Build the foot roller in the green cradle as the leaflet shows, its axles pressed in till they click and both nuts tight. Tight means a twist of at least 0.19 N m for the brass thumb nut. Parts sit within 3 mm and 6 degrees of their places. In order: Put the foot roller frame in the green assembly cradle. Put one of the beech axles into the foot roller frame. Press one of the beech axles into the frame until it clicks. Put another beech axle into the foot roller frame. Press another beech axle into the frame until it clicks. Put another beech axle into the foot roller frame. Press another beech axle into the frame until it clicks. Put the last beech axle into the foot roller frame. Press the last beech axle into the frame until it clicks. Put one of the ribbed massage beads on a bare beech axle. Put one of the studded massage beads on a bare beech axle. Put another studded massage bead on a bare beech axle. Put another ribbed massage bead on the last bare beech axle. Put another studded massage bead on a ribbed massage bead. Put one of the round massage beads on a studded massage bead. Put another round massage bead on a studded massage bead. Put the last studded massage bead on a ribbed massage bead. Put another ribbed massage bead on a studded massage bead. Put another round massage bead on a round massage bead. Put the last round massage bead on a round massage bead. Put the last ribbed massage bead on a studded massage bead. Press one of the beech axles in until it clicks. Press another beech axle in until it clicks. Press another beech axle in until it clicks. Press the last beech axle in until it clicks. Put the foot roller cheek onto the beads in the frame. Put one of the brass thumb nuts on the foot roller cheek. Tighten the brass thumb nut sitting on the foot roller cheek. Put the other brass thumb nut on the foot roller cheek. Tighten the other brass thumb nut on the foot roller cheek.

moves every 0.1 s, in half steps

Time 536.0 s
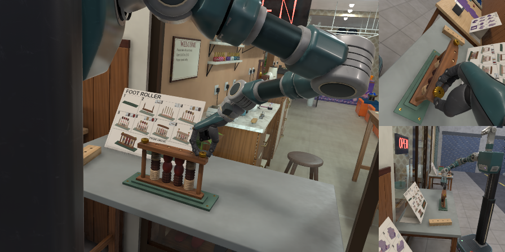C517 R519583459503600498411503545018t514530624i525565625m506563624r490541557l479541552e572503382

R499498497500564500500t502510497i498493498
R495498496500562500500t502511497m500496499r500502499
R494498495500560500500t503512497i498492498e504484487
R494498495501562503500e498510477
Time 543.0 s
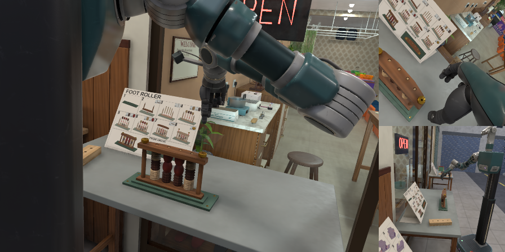C517 R518553458500600497512503599073t515503624i524591625m506591625r490540566l479539559e565519371

R498502499
hold
hold
hold
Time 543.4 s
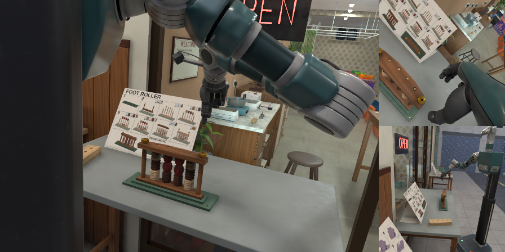C517 R518553458500600497512503599073t515503624i524591625m506591625r490540566l479539559e565519370

hold
hold
hold
hold
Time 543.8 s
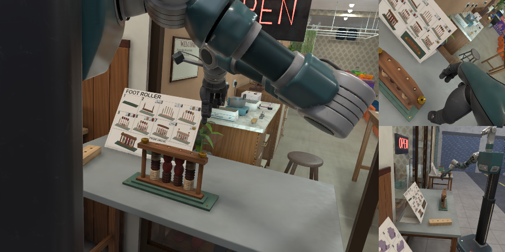C517 R518553458500600497512503599073t515503624i524591625m506591625r490540566l479539559e565519370

hold
hold
hold
hold
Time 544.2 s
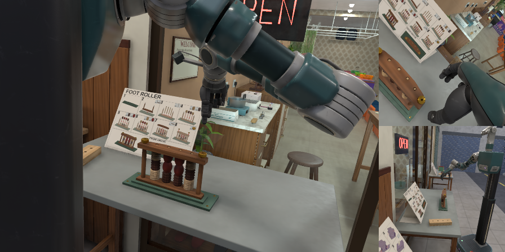C517 R518553458500600497512503599073t515503624i524591625m506591625r490540566l479539559e565519370

done
